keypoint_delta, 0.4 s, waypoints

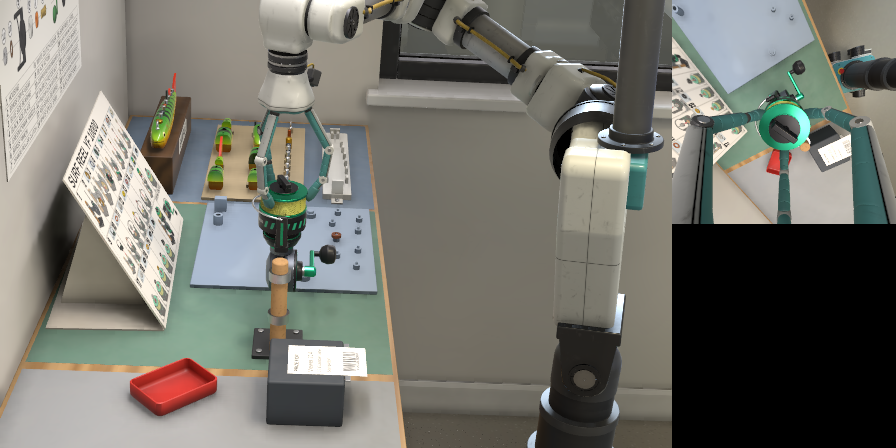R -46 713 1621, 0 100 0, 52 0 -86, 64, tips 0 -37 198, 34 20 199, -33 20 199. Camera 951, 2 43 90, 100 -5 0

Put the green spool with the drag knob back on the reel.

R501508500496500503501500495t500499500i501500500m499501500
